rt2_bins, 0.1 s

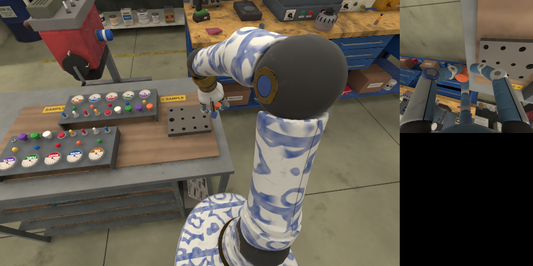R 519 5 1019, 24 -27 -93, 56 82 -9, 25, tips 0 -17 145, 15 8 147, -25 11 150. Base. Camera 13 138 1542, 60 -9 -80, -14 -99 0

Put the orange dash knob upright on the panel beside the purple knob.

0 128 128 128 128 128 128 238 128 128 128 128 128 128 128 128 128 130 142 128
